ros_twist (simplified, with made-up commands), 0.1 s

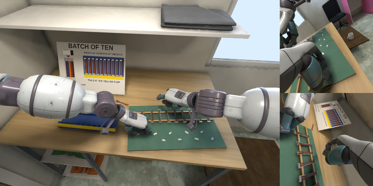R 642 -168 97, 40 -14 -90, 65 74 17, 0, tips 45 96 117, 41 136 150, 7 49 80. L 527 5 9, 1 -7 -100, -6 100 -7, 3, tips 24 -41 133, 27 -73 136, 9 -56 79. Base. Head 0 46. Camera 203 0 630, 70 0 -72, 0 -100 0

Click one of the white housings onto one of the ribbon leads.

right_twist: {linear: {x: 0.000, y: 0.000, z: 0.000}, angular: {x: 0.00, y: 0.00, z: 0.00}}
right_gripper: {position: 0.000}
right_thumb: {thumb_x: 0.000, thumb_y: 0.000, thumb_z: 0.000}
right_index: {index_x: 0.000, index_y: 0.000, index_z: 0.000}
right_middle: {middle_x: 0.000, middle_y: 0.000, middle_z: 0.000}
left_twist: {linear: {x: 0.000, y: 0.000, z: 0.000}, angular: {x: 0.00, y: 0.00, z: 0.00}}
left_gripper: {position: 0.000}
left_thumb: {thumb_x: -0.007, thumb_y: 0.026, thumb_z: 0.008}
left_index: {index_x: -0.012, index_y: -0.029, index_z: 0.017}
left_middle: {middle_x: 0.000, middle_y: 0.000, middle_z: 0.000}
cmd_vel: {linear: {x: 0.000, y: 0.000}, angular: {z: 0.00}}
head: {pan: 0.00, tilt: 0.00}
